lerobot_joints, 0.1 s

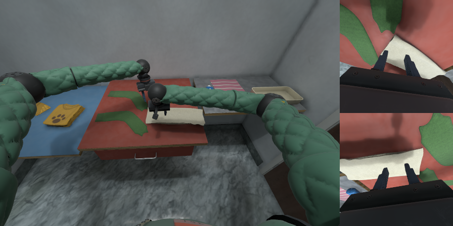R joints 69 28 -83 115 -126 94 -98, 691 22 252, 29 -3 -96, -2 100 -3, 45. L joints 84 32 -95 86 97 -83 -108, 834 99 253, -19 -9 -98, 32 -95 2, 45. Torso joints 768. Base. Head -3 45. Camera 148 -3 811, 70 -4 -72, -5 -100 0
{"right_j1.pos": 68.9, "right_j2.pos": 28.2, "right_j3.pos": -82.7, "right_j4.pos": 114.6, "right_j5.pos": -125.9, "right_j6.pos": 94.4, "right_j7.pos": -98.3, "right_grip.pos": 41, "left_j1.pos": 83.8, "left_j2.pos": 31.9, "left_j3.pos": -95.2, "left_j4.pos": 86.0, "left_j5.pos": 96.6, "left_j6.pos": -83.3, "left_j7.pos": -108.1, "left_grip.pos": 41, "t1.pos": 767.9, "forward.pos": 0.0, "left.pos": 0.0, "turn_left.pos": 0.0, "pan.pos": -3.1, "tilt.pos": 45.1}

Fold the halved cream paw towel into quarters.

{"right_j1.pos": 68.8, "right_j2.pos": 21.9, "right_j3.pos": -82.7, "right_j4.pos": 111.0, "right_j5.pos": -127.4, "right_j6.pos": 96.4, "right_j7.pos": -92.8, "right_grip.pos": 41, "left_j1.pos": 84.4, "left_j2.pos": 27.5, "left_j3.pos": -95.6, "left_j4.pos": 77.6, "left_j5.pos": 99.1, "left_j6.pos": -89.5, "left_j7.pos": -126.4, "left_grip.pos": 41, "t1.pos": 765.9, "forward.pos": 0.1, "left.pos": -0.1, "turn_left.pos": 0.0, "pan.pos": -3.1, "tilt.pos": 45.0}
